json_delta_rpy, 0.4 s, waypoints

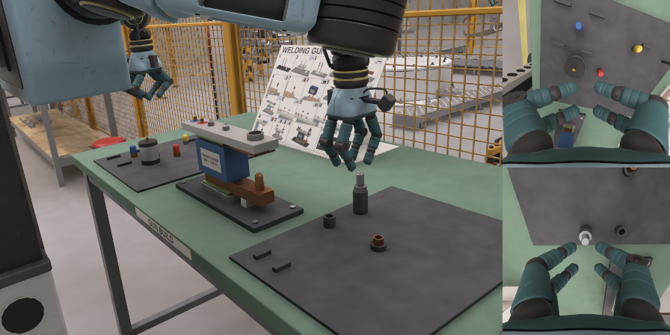R 461 -225 103, 0 0 -100, -100 1 0, 25, tips 19 -21 131, 19 20 131, -19 20 131, -19 -20 131. L 334 377 165, 0 0 -100, 97 25 0, 18, tips 19 17 109, 19 -17 109, -19 -16 109, -19 17 109. Base. Camera -129 -778 381, 52 79 -33, 81 -58 -9

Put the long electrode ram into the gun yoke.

{"right": {"position": {"x": 0.5, "y": 0.3, "z": -30.3}, "rotation": {"roll": 0.0, "pitch": 0.1, "yaw": 0.5}, "thumb": {"thumb_x": 0.0, "thumb_y": 0.2, "thumb_z": -0.5}, "index": {"index_x": 0.0, "index_y": -0.2, "index_z": 0.4}, "middle": {"middle_x": 0.0, "middle_y": -0.2, "middle_z": 0.4}, "ring": {"ring_x": 0.0, "ring_y": -0.4, "ring_z": 0.1}}, "left": {"position": {"x": 0.0, "y": -0.2, "z": 0.1}, "rotation": {"roll": -0.1, "pitch": 0.0, "yaw": 0.0}, "thumb": {"thumb_x": 0.0, "thumb_y": -0.1, "thumb_z": -0.1}, "index": {"index_x": 0.0, "index_y": 0.1, "index_z": -0.1}, "middle": {"middle_x": 0.0, "middle_y": 0.6, "middle_z": -0.6}, "ring": {"ring_x": 0.0, "ring_y": -0.6, "ring_z": 0.1}}, "base": {"forward": 0.1, "left": -0.1, "turn_left": 0.0}}
